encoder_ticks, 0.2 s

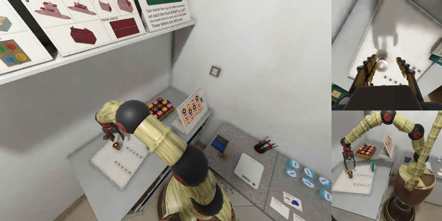R joints -37 29 30 73 -1 48 55, 560 399 942, 0 -1 -100, -30 -96 0, 65. Torso joints 263. Base. Camera 52 173 1751, 62 -21 -75, -32 -95 1
1626,2380,2385,2882,2042,2589,2670,65,263,0,0,2048

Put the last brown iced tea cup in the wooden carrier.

1593,2383,2391,2885,2048,2577,2698,65,263,0,0,2048
